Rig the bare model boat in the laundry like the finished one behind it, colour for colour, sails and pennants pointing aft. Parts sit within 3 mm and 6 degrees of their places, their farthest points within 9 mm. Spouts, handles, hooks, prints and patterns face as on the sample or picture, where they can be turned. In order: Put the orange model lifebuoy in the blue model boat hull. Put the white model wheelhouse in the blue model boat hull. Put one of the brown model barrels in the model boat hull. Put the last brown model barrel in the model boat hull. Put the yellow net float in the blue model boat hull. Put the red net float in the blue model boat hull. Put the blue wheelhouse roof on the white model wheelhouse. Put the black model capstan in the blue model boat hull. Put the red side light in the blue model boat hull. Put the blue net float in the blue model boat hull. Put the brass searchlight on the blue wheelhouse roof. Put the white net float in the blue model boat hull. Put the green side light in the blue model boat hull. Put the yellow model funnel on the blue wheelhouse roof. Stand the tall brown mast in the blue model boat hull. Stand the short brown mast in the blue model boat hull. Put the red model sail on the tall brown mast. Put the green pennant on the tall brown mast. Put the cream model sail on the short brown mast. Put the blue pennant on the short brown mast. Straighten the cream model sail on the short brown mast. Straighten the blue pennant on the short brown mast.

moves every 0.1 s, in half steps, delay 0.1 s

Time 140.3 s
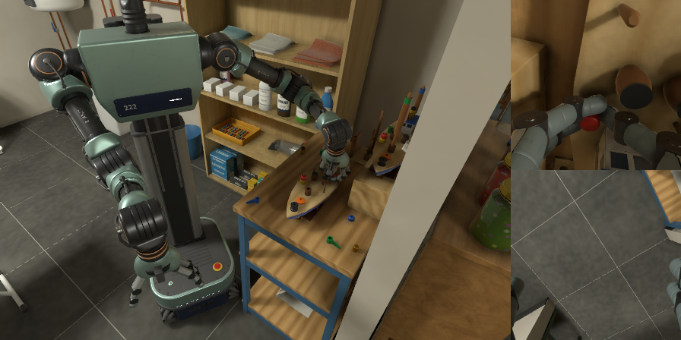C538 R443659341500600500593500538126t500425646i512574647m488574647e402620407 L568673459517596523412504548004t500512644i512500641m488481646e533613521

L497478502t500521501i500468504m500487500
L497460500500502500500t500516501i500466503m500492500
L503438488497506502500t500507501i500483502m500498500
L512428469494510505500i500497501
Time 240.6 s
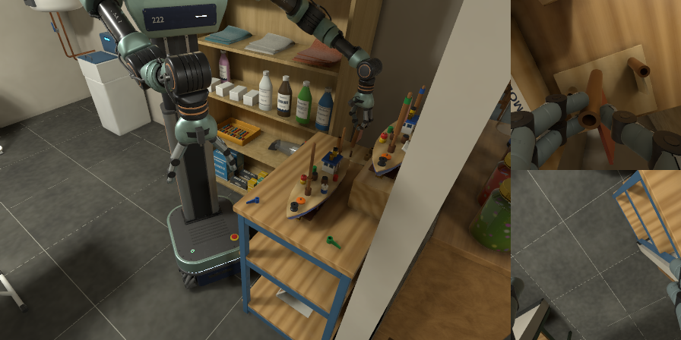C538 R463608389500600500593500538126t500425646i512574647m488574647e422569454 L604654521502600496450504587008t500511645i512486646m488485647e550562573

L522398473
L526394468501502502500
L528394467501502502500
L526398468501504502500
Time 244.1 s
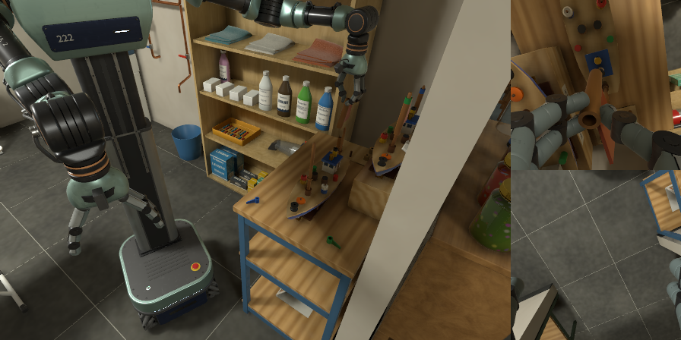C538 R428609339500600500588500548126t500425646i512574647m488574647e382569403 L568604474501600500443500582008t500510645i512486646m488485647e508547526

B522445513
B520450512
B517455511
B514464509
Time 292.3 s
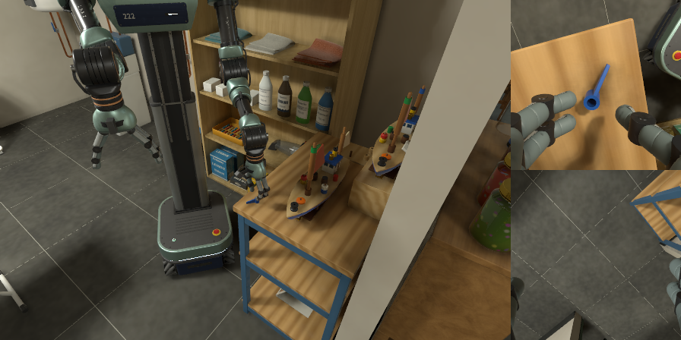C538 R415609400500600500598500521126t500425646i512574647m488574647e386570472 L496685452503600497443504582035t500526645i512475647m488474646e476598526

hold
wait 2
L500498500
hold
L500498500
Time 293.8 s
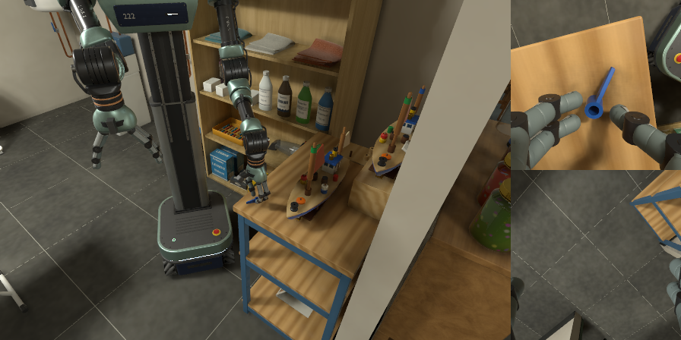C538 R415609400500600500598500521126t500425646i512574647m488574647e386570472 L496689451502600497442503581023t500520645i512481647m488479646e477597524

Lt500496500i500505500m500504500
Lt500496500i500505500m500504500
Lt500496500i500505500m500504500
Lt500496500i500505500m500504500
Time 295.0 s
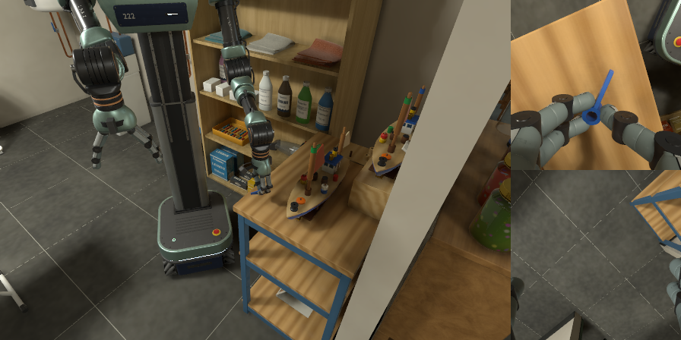C538 R415609400500600500598500521126t500425646i512574647m488574647e386570472 L501683455502600497453504588005t500511645i512491646m488488646e479598529

L539466534503540500500t500490496i500507498m500511496
L539466534501540499500
L539468534500538500500
L539468534501538501500
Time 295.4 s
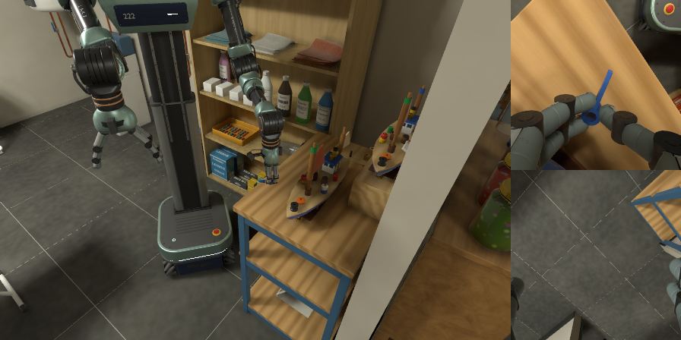C538 R415609400500600500598500521126t500425646i512574647m488574647e386570472 L510675462501600497484503599004t500510644i512493646m488487647e485599537

L541466533501538501500
L538466533501540499500
L539466531501540499500
L539466531501538501500
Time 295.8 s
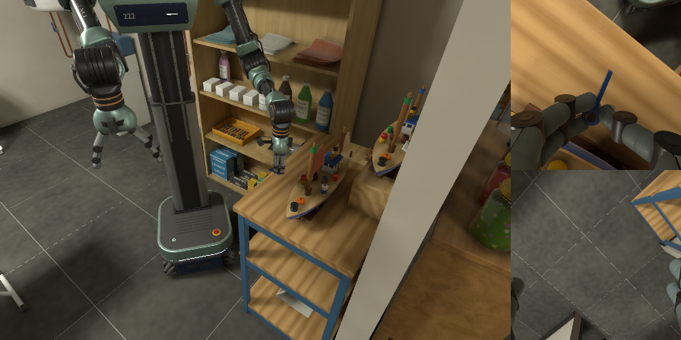C538 R415609400500600500598500521126t500425646i512574647m488574647e386570472 L518669469500600498512502599004t500511644i512493646m488487647e494597544

L542464528501538501500
L540466527500538500500
L542466526500540500500
L543466524500540500500
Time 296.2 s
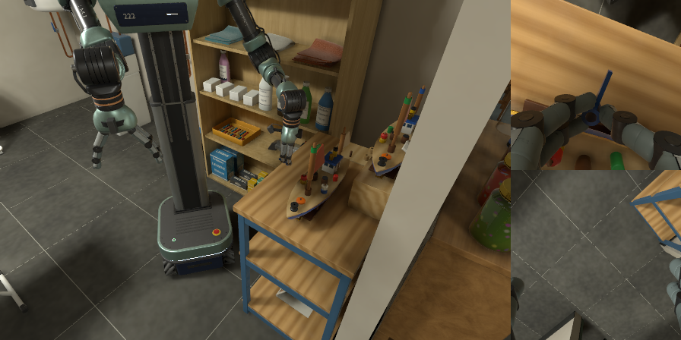C538 R415609400500600500598500521126t500425646i512574647m488574647e386570472 L527662474499600498539502592004t500511644i512493646m488487647e503593550

L542466523500538500500
L543466521500538500500
L544466520501540501500
L544466520501538501500
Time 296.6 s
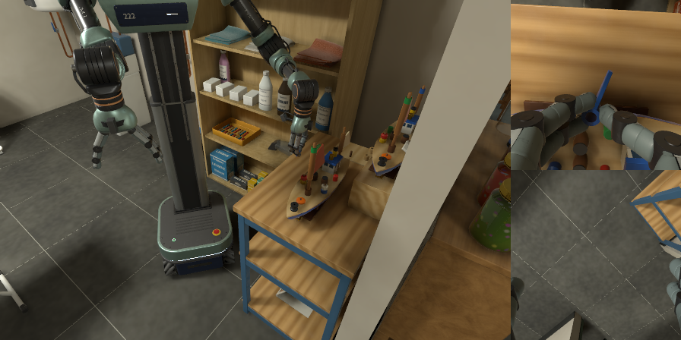C538 R415609400500600500598500521126t500425646i512574647m488574647e386570472 L537655479499600499564502577004t500511644i512493646m488487647e513587555

L547464517500538500500
L546466516500538500500t500491497m500512495
L546466513500540500500
L546466513499540501500
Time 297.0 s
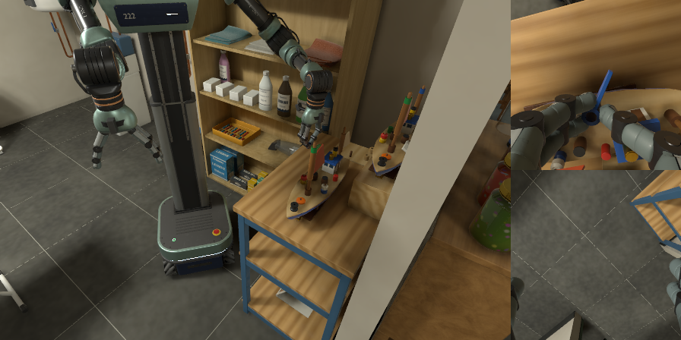C538 R415609400500600500598500521126t500425646i512574647m488574647e386570472 L547649482498600500583502556004t500511645i512493646m488487646e522579557

L548464513499540501500
L548464510500538500500
L547466508500538500500
L547466508500538500500
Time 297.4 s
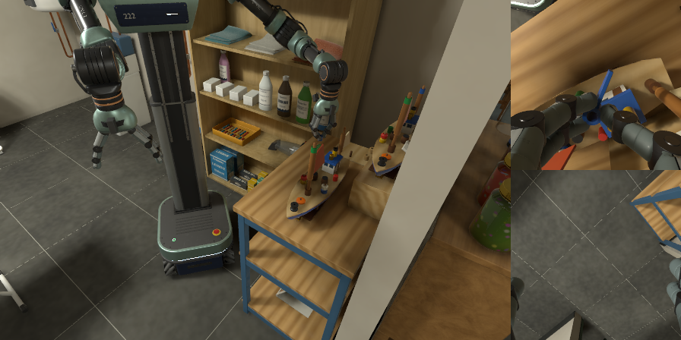C538 R415609400500600500598500521126t500425646i512574647m488574647e386570472 L557643484497600500594503533004t500511645i512494646m488488646e528572557

L548466510500538500500
L548466510499538501500
L547466508499540501500
L548466510499540499500
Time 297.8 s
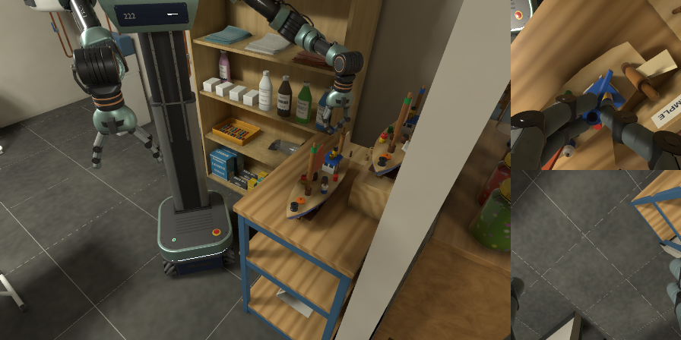C538 R415609400500600500598500521126t500425646i512574647m488574647e386570472 L568635485496600501600504503004t500512646i512494646m488488646e532567555

L544472509500536500500
L540478507500532500500
L527490506500524500500
L517500505499516499500
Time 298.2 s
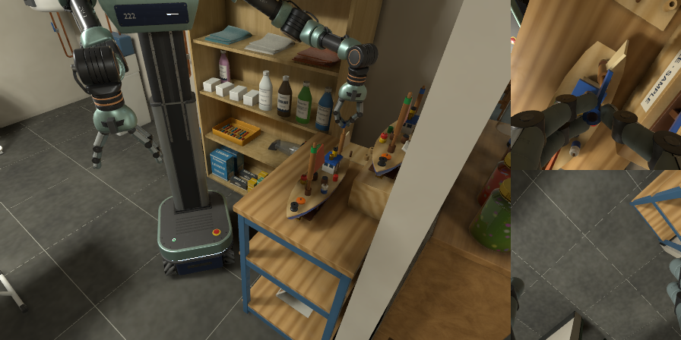C538 R415609400500600500598500521126t500425646i512574647m488574647e386570472 L578631487496600501597505478004t500512646i512494646m488488646e534564551

hold
L500500503
L497498503500500500500
hold
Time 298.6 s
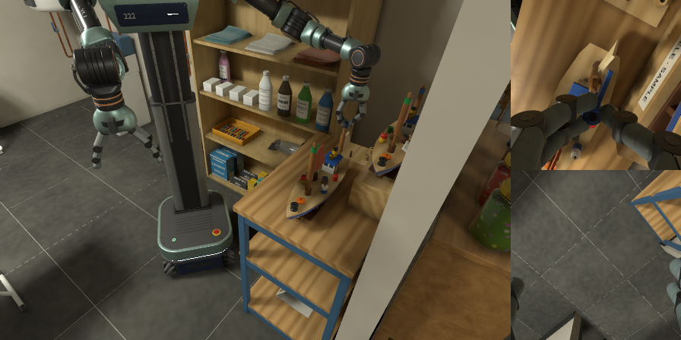C538 R415609400500600500598500521126t500425646i512574647m488574647e386570472 L580631487496600501596504473004t500512646i512494646m488488646e534564550

Lt500489495i500505498m500510496
hold
hold
L494496503
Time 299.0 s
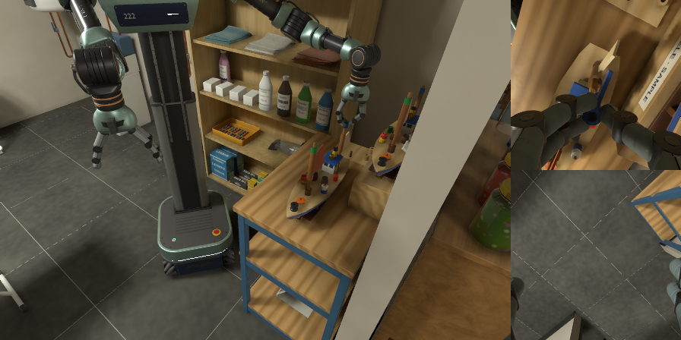C538 R415609400500600500598500521126t500425646i512574647m488574647e386570472 L580632487496600501596505473004t500511645i512494646m488488646e534564550

hold
hold
hold
L497498509500502500500
L500500514497504500500
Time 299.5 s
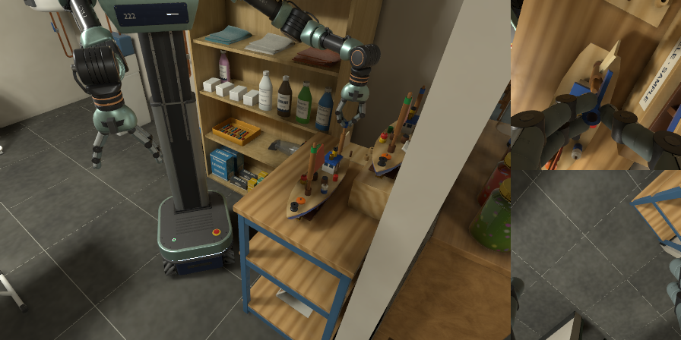C538 R415609400500600500598500521126t500425646i512574647m488574647e386570472 L579631487496600501596504473004t500511645i512493646m488488646e534564550

L501500517497506500500
L501500517497506500500
L500502514
L499502510499502499500
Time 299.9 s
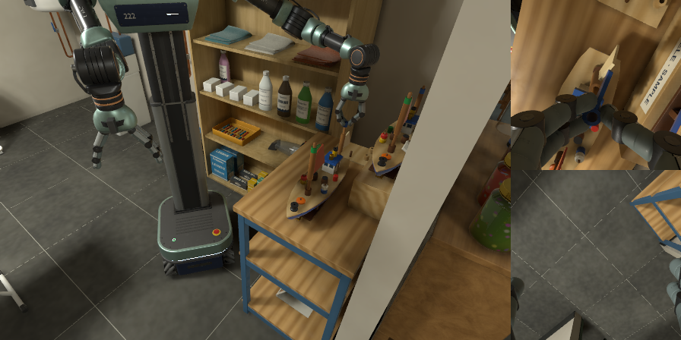C538 R415609400500600500598500521126t500425646i512574647m488574647e386570472 L580632490496600500595504469004t500511645i512493646m488488646e535562553

L497510506
L497518503
L496528502
L497530500
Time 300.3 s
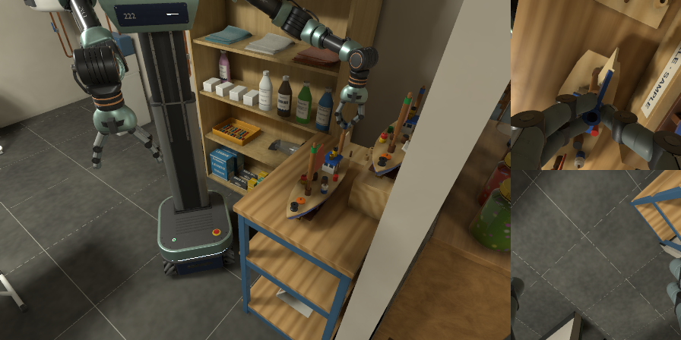C538 R415609400500600500598500521126t500425646i512574647m488574647e386570472 L580636490496600499595504468004t500511645i512493646m488488646e535563554

L497532500
L497528500
L496516502
Lt500489495m500511495
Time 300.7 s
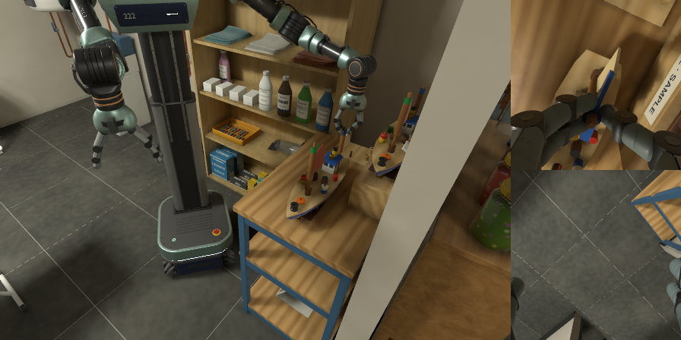C538 R415609400500600500598500521126t500425646i512574647m488574647e386570472 L580641490496600499595504468003t500511645i512494645m488488646e533567551

Lt500487494i500506498m500512495
Lt500486493i500507497m500514494
Lt500485493i500508497
hold
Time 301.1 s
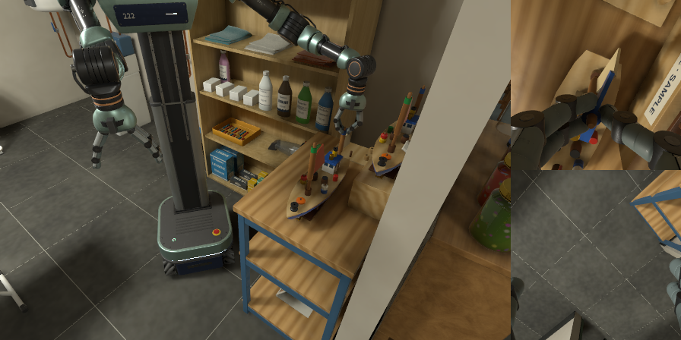C538 R415609400500600500598500521126t500425646i512574647m488574647e386570472 L580641490496600499595503468003t500511645i512494645m488488646e532567550

hold
hold
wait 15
L494504503t500492497i500504498m500507497
L496502504t500499500i500501500m500501500
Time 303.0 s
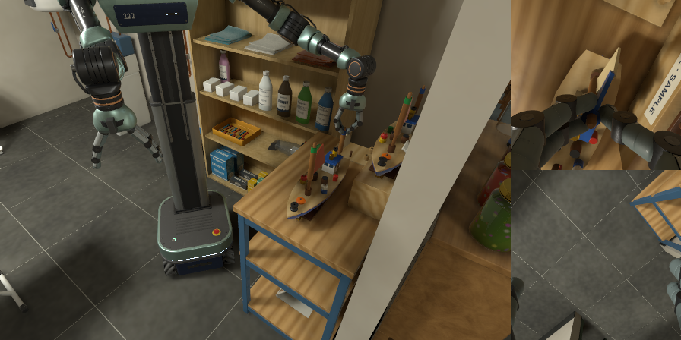C538 R415609400500600500598500521126t500425646i512574647m488574647e386570472 L580641490496600499595503468003t500511645i512494646m488488646e532567550

L497498503t500502500i500498500m500499500
L497496503t500503500i500497500m500498500
Lt500504500i500496500m500497500
Lt500508500i500487501m500492500
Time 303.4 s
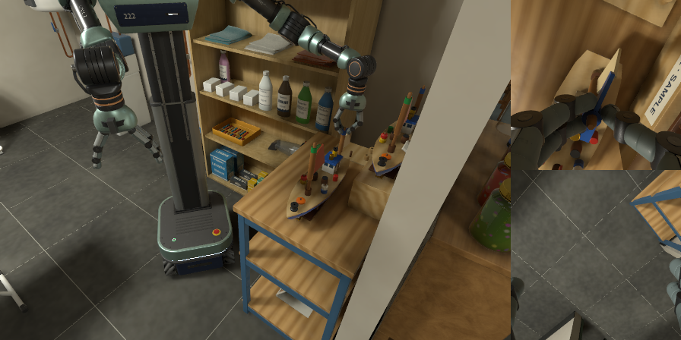C538 R415609400500600500598500521126t500425646i512574647m488574647e386570472 L580641490496600499595504468007t500513645i512493645m488485646e533567551

Lt500512500i500480501m500486500
L497492503m500489500
L497476503i500492500m500496500
L497460503
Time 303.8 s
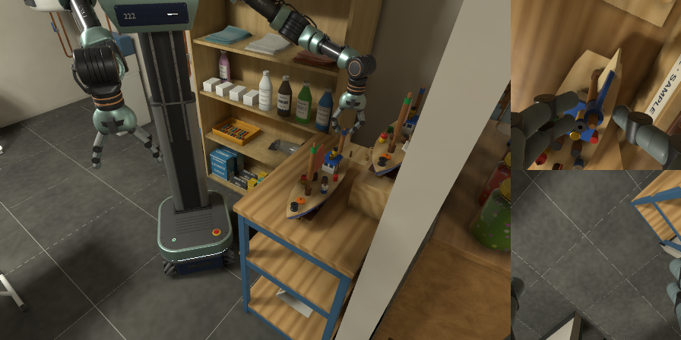C538 R415609400500600500598500521126t500425646i512574647m488574647e386570472 L580641490496600499595504468033t500525645i512475646m488473646e533566551

L497454503
L497460503
L497474503
L496488502
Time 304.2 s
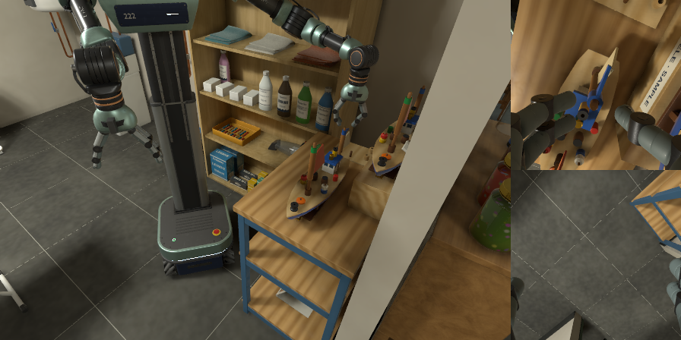C538 R415609400500600500598500521126t500425646i512574647m488574647e386570472 L580632490496600499595503468034t500526645i512474646m488475646e535562554

hold
hold
L497508503500504500500
L496518502500510500500
L496522502500512500500
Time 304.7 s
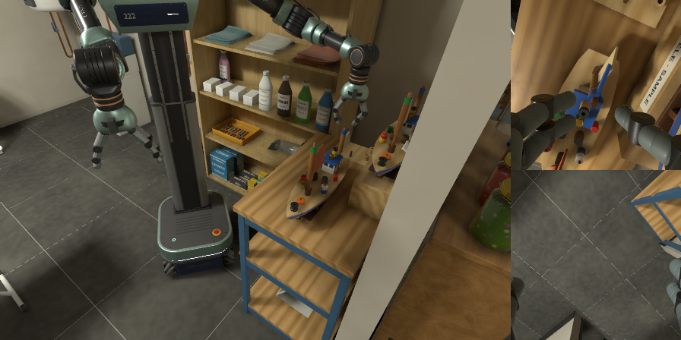C538 R415609400500600500598500521126t500425646i512574647m488574647e386570472 L580632490496600499595504468034t500526645i512474646m488475646e536562554

L497522500500512500500
L497522500500512500500
L496524502499510499500
L496528502499508499500
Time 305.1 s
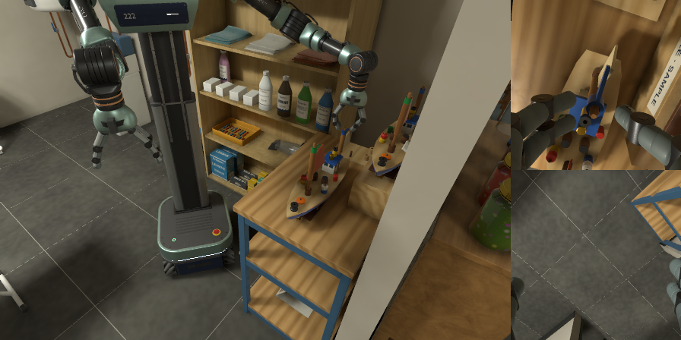C538 R415609400500600500598500521126t500425646i512574647m488574647e386570472 L580638490495600500592504460034t500526645i512474646m488475646e533565551

L497530503
L499528501
L497524503
L497514503
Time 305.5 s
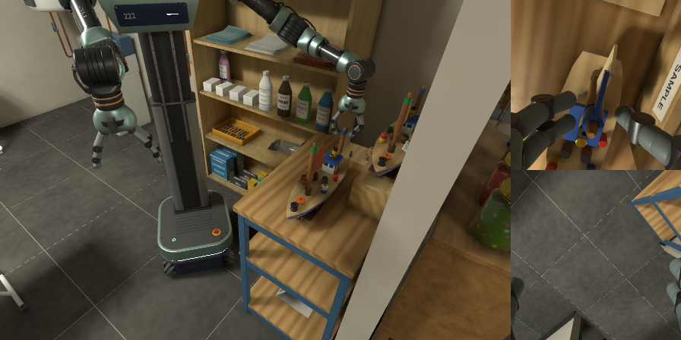C538 R415609400500600500598500521126t500425646i512574647m488574647e386570472 L580644490496600500590504456034t500526645i512475646m488475646e531568549

hold
hold
hold
Lt500496500i500504500m500504500
hold
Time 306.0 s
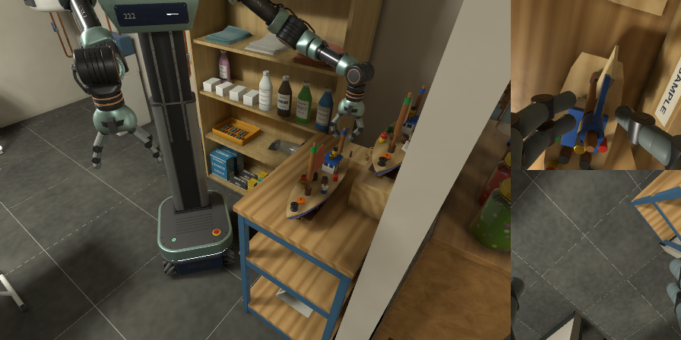C538 R415609400500600500598500521126t500425646i512574647m488574647e386570472 L580647490496600500590504456034t500526645i512475646m488475646e531569548

Lt500496500i500504500
Lt500496500i500504500m500504500
Lt500496500i500504500
Lt500496500i500504500m500504500
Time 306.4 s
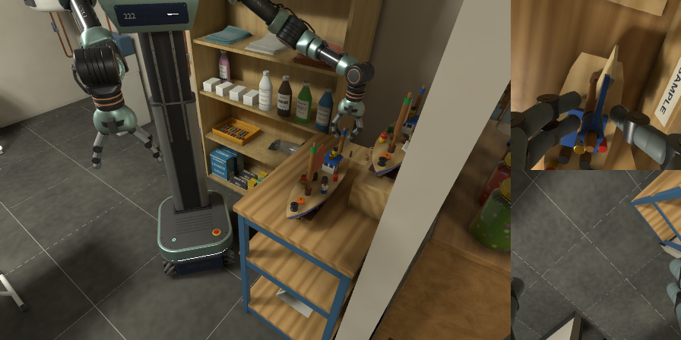C538 R415609400500600500598500521126t500425646i512574647m488574647e386570472 L580647490496600500590504456024t500521645i512480646m488479646e531569548

Lt500496500i500504500m500504500
Lt500496500i500504500
Lt500496500i500504500m500504500
Lt500496500i500504500m500504500
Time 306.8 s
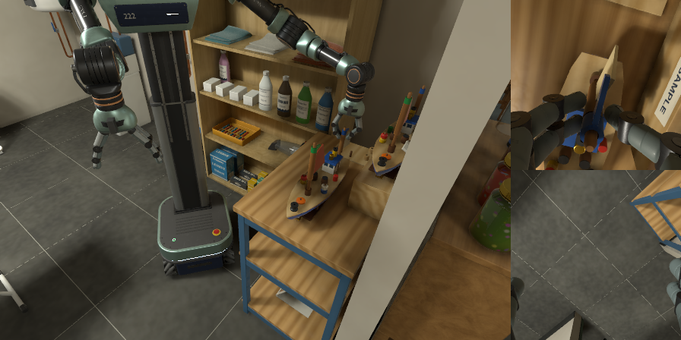C538 R415609400500600500598500521126t500425646i512574647m488574647e386570472 L580647490496600500590504456015t500516645i512484646m488483646e531569548

Lt500496500i500504500
Lt500496500i500504500m500504500
Lt500501500i500504500m500504500
Lt500499500i500501500m500499500
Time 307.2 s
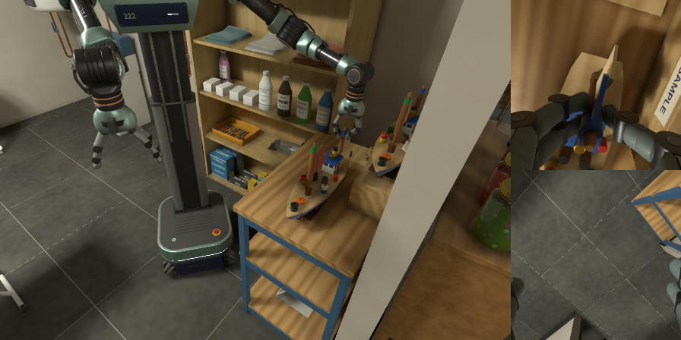C538 R415609400500600500598500521126t500425646i512574647m488574647e386570472 L580647490496600500590504456008t500513646i512488647m488486647e531569548

Lt500496498i500502499m500501499
Lt500491496i500503498m500503498
Lt500491496i500505498m500506498
Li500506498
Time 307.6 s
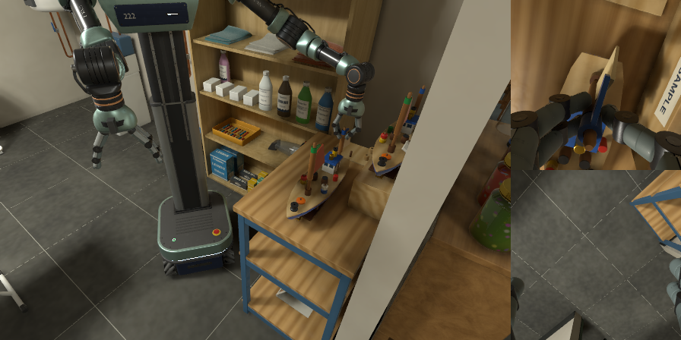C538 R415609400500600500598500521126t500425646i512574647m488574647e386570472 L580647490496600500590504456007t500512645i512488646m488486646e531569548

L496496502
hold
hold
L497496503500494500500
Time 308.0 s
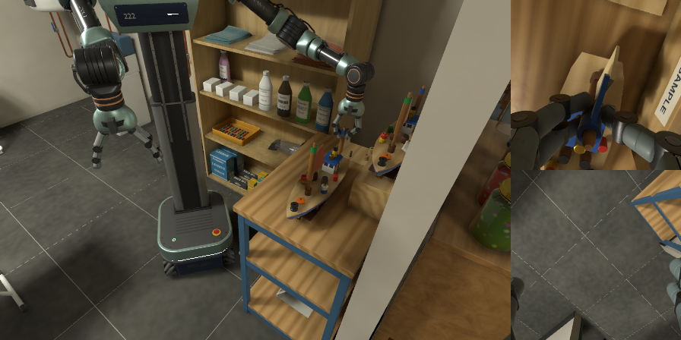C538 R415609400500600500598500521126t500425646i512574647m488574647e386570472 L580647490496600500590504456006t500511645i512489646m488487646e531569548

L497496503500488500500
L499496504500480500500
L499498504500476500500
L499498504500480500500
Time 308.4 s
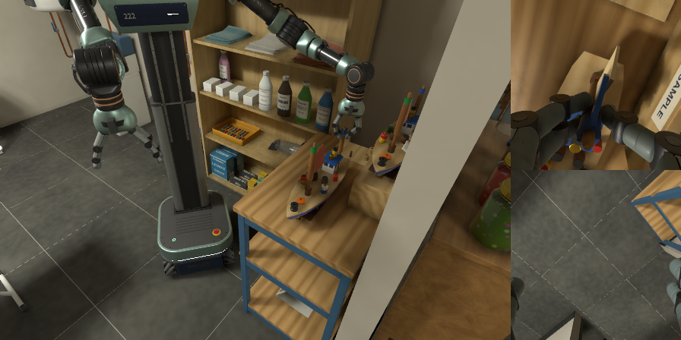C538 R415609400500600500598500521126t500425646i512574647m488574647e386570472 L580647490496600500593504463006t500511645i512489646m488487646e531569548

L497496503499486499500
L497496503499492499500
hold
hold
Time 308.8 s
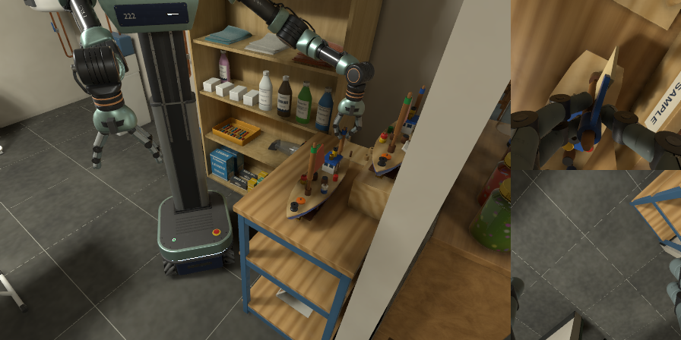C538 R415609400500600500598500521126t500425646i512574647m488574647e386570472 L580647490496600498597503474006t500511645i512489646m488487646e531569549

Lt500497499i500503499m500503499
Lt500499500i500501500m500501500
Lt500501500i500498500m500498500
Lt500503500i500497500m500497500
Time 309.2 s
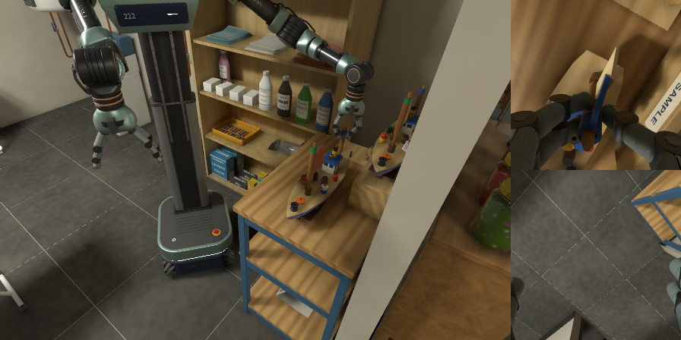C538 R415609400500600500598500521126t500425646i512574647m488574647e386570472 L580647490496600499597503474008t500512645i512488647m488487646e531569549

Lt500504500i500496500m500496500
Lt500509500i500491500m500492500
Lt500511500i500489500m500491500
hold
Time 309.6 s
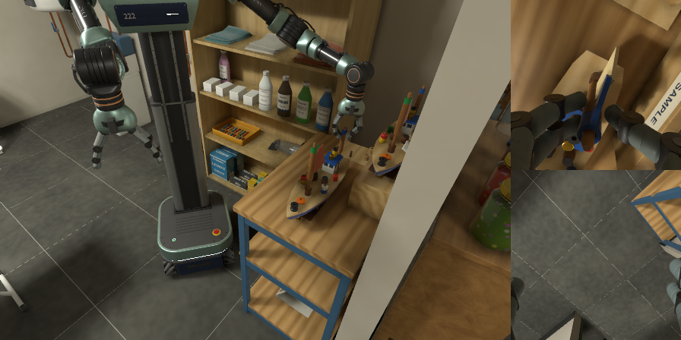C538 R415609400500600500598500521126t500425646i512574647m488574647e386570472 L580647490496600499596503474016t500517645i512484647m488482646e531569549

hold
Lt500502500
L496488502
L496472502t500501500
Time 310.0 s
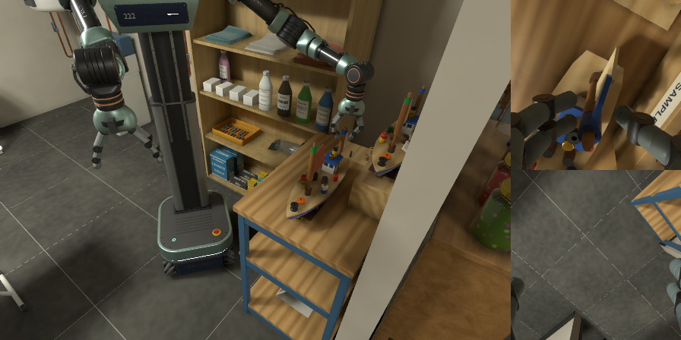C538 R415609400500600500598500521126t500425646i512574647m488574647e386570472 L580647490496600499596503474033t500525645i512475647m488475646e531569549

L499454501
L499440501
L497442503
L497452503
